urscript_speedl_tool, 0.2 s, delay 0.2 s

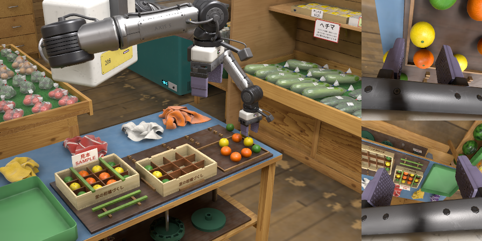R 64 411 1056, 0 100 0, -40 0 -92, 94. L 304 930 1817, 0 100 0, -80 0 -59, 49. Base. Camera 1019, 0 44 90, 100 0 0

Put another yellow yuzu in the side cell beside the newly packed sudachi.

speedl(in_tool([0.000, 0.000, 0.000, 0.00, 0.00, 0.00]), a=5) # right
rq_move(0) # right
speedl(in_tool([0.002, 0.004, 0.074, 0.00, 0.00, 0.00]), a=5) # left
rq_move(122) # left
set_base([0.000, 0.000, 0.00])
